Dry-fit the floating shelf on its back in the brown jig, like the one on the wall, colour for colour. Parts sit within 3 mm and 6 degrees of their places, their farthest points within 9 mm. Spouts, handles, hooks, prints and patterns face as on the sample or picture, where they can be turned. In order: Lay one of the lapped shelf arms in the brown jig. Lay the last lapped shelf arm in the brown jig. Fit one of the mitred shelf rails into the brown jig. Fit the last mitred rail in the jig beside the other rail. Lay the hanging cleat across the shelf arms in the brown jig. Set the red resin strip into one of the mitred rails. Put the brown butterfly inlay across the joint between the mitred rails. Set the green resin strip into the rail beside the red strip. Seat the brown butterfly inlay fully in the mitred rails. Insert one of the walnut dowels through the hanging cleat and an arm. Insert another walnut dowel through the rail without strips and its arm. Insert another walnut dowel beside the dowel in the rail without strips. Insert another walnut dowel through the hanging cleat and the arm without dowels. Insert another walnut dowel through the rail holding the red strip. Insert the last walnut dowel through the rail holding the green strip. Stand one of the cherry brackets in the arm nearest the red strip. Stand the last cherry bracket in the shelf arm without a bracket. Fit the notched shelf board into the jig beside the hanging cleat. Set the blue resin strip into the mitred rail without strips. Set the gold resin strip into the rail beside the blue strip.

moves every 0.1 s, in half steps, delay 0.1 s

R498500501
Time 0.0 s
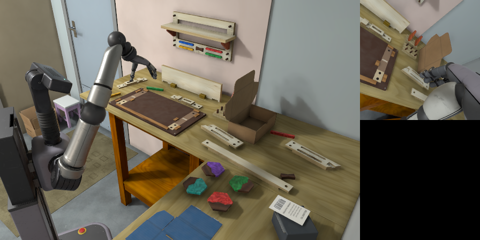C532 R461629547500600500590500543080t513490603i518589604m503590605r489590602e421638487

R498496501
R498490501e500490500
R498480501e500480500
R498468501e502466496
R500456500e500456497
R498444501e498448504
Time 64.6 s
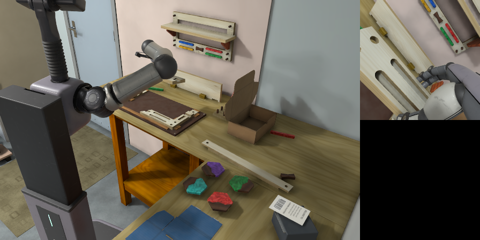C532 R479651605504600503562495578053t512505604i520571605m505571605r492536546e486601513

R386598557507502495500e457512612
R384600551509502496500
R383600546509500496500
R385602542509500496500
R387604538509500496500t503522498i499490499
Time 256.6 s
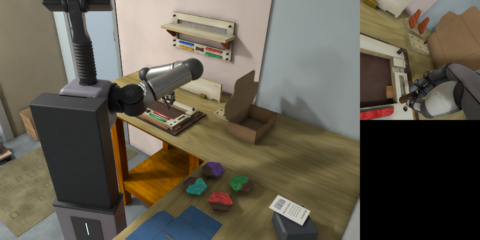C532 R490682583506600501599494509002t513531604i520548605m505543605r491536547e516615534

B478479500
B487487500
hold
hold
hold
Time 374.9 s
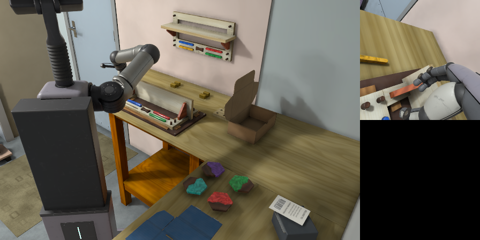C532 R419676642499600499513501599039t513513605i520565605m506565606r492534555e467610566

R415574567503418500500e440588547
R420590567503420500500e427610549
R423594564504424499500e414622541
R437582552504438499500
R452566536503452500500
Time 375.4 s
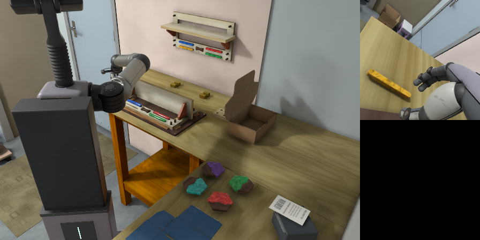C532 R402690657500600499454501589039t513513605i520565605m506565606r492534555e450631577

R471544518501470502500
hold
hold
R497502500
hold
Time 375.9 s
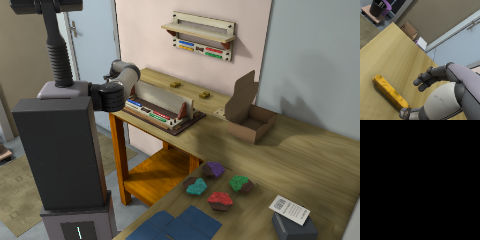C532 R397698661500600500440500580039t513513605i520565605m506565606r492534555e443638578

hold
hold
hold
B501500501
B501500502
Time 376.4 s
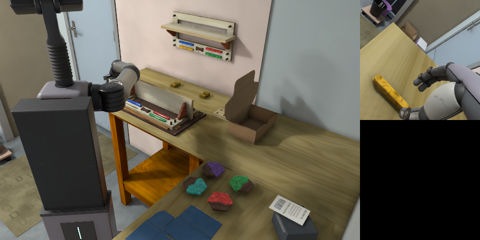C532 R397698661500600500440500580039t513513605i520565605m506565606r492534555e443638578

hold
hold
hold
hold
hold
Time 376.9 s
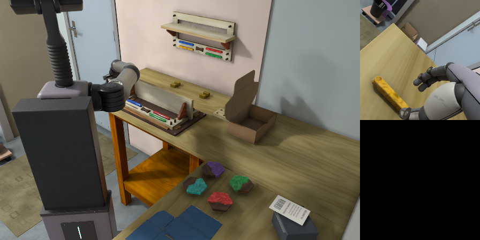C532 R396698662500600500439500580039t513513605i520565605m506565606r492534555e442638578

R499504498t500504500i500496500m500496500
R499512498t500506500i500495500m500494500
R499520498i500495500
R497526500t500505500i500495500m500494500
R497534500t500505500i500495500m500494500
R497540500t500505500i500494500m500494500
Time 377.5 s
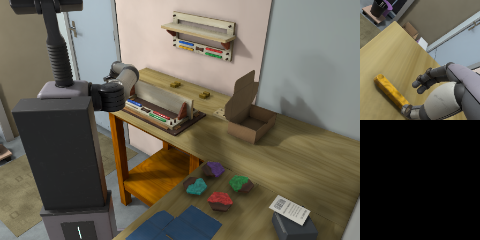C532 R396701662500600500440500580026t513520605i520559605m506558606r492534555e441641578

R498540497t500505500i500494500m500494500
R499532498t500505500i500494500m500494500
R500520497t500505500i500494500m500494500
Rt500506500i500494500m500494500
Rt500502500i500494500m500498500
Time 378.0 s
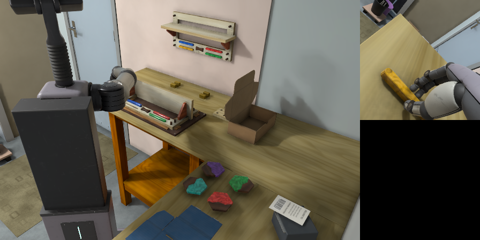C532 R396708662499600500439500580011t513526605i520551606m506550606r492534555e438644578

Rt500504499i500498499m500497499
Rt500510497i499496498m499495497r500500499
Rt501515494i498495497m499493496r500500497
Rt501517494i498493497m499493496
R499500498
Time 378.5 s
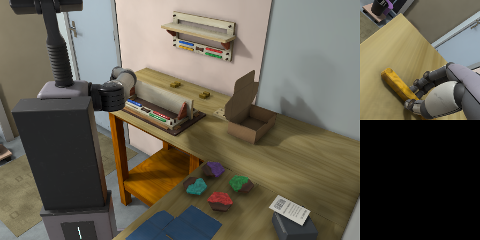C532 R396708662500600500439500580008t513527605i520548605m505548606r492534554e438645578

Rt502515495r500500498
Rr500500498
R499496498
R499478498r500500498
R499454498
R501420494502504499500
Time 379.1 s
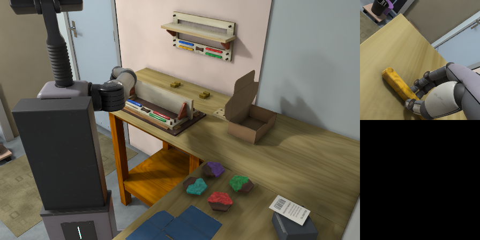C532 R396706662500600500439500580008t513528605i520548605m505548605r492534550e439643578

R505396489503508500500r500501498
R517374476504520502500e576406493
R529366462505532504500e591390477
R546366443508550504500e600376461
R558378427511564505500t501515495r500501499e597374446
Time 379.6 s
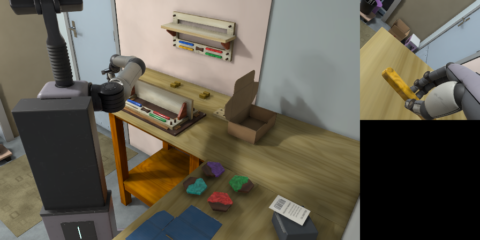C532 R400683658499600503452497588008t513528605i520548605m505548605r492535548e454624576

R567410411512576506500e589392439
R572442405513582505500
R574470404517586503500
R572490405518588502500
R572510405519588499500e532482472
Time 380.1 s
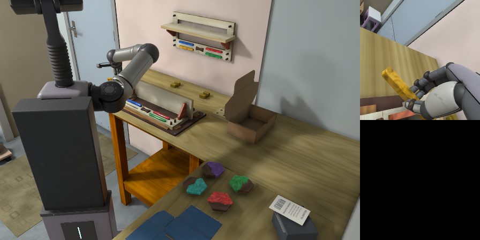C532 R413671642501599512499488599008t513528604i520548605m505548605r492536547e467609566

R572532407518588497500
R568566413517582496500
R562594422514574492500
R548608439510558493500
R530606456508540494500e475552535
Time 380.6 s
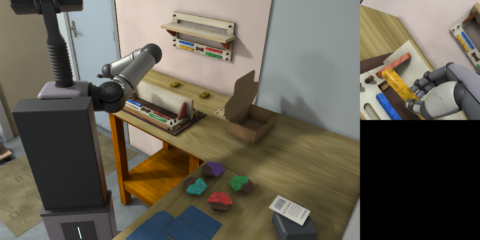C532 R428684624513597520554477581008t513528605i520548605m505548605r492536547e469610565

R516592474505524497500
R507574485
R503548493
hold
R498508497
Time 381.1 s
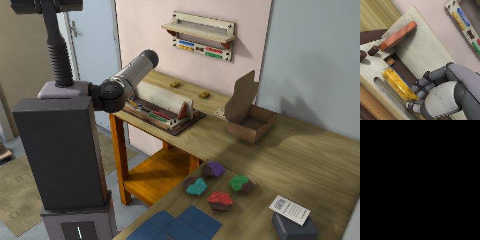C532 R431697621516597520562474574008t513528605i520548605m505548605r492536547e466617570

hold
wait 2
R497504500
R497510500497498500500
R498516501
R500516500497498500500
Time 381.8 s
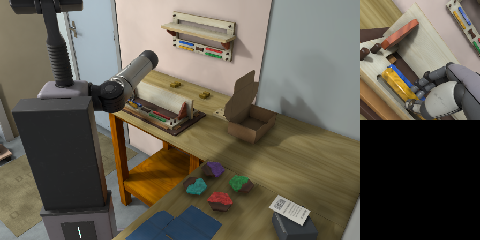C532 R431699621516597520561475575008t513528605i520548605m505548605r492536547e465618570

R498510497
R495506493
R493502493
R495500493498500501500
R498500497487500509500
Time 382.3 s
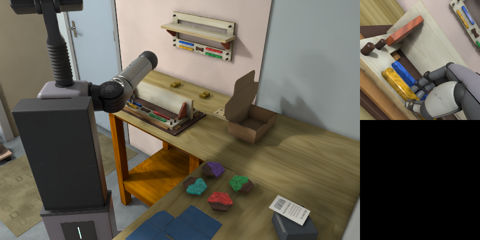C532 R431701621516597519561475575008t513528604i520548605m505548605r492536547e465619571

R501502502475500520500
R503502505467500526500
R505502507465500530500
R503504505475500523500
R502504503
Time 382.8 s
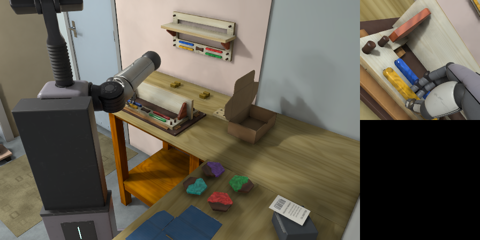C532 R431702621505600504563494578008t513529604i520549605m505549605r492536547e469618568

hold
R497504500497500502500
hold
hold
hold
